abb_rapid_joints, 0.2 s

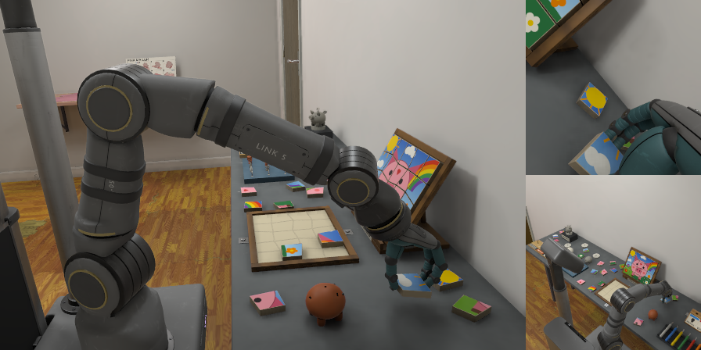R joints 23 7 14 110 15 28 -26, 517 -37 48, 0 1 -100, 100 9 0, 38, tips 13 11 104, 20 62 105, 5 61 105. Torso joints 350. Base. Camera 262 -549 420, 6 94 -33, 100 -8 -5
MoveAbsJ [22.6,7.2,13.8,109.9,15.3,28.1,-25.5], vmax, fine, tool0;
g_MoveTo 37.9;
Set_thumb [13.0,11.4,104.4];
Set_index [20.4,62.4,105.3];
Set_middle [5.4,61.4,105.4];
Set_torso [349.6];
Set_base [0.0,0.0,0.0];

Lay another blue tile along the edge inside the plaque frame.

MoveAbsJ [15.3,1.4,16.3,116.7,6.8,25.4,-10.1], vmax, fine, tool0;
g_MoveTo 23.0;
Set_thumb [13.2,23.4,102.7];
Set_index [19.3,57.6,104.8];
Set_middle [5.1,54.6,103.4];
Set_base [0.1,0.1,0.0];
